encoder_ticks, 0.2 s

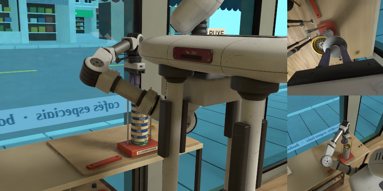R joints -53 114 65 108 59 104 25, 635 -61 311, 0 0 -100, 100 -1 0, 33. Torso joints 689. Base. Camera -547 744 583, 79 -58 -21, -59 -81 1
1449,3342,2784,3279,2718,3235,2338,33,689,0,0,2048

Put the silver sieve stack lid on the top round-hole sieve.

1397,3339,2733,3349,2675,3239,2302,0,689,0,0,2048
